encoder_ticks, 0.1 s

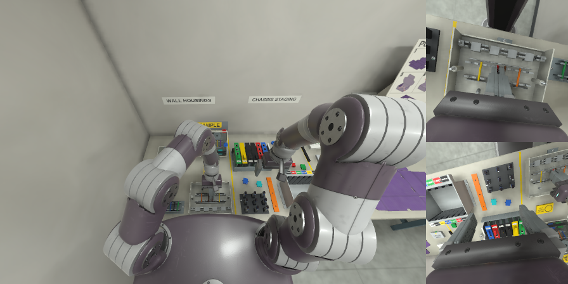R joints 11 3 18 128 0 31 -11, 321 -239 255, 0 0 -100, 0 100 0, 94. L joints -29 45 35 86 21 38 12, 292 4 50, -42 -1 -91, -2 100 0, 4. Torso joints 796. Base. Head 0 52. Camera 18 -2 846, 62 0 -78, 0 -100 0
2169,2078,2257,3508,2047,2397,1928,94,1715,2555,2446,3032,2283,2475,2180,4,796,0,0,2048,2047,2634

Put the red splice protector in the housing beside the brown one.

2170,2078,2257,3508,2047,2397,1928,94,1713,2568,2451,3024,2290,2466,2175,0,796,0,0,2048,2047,2634
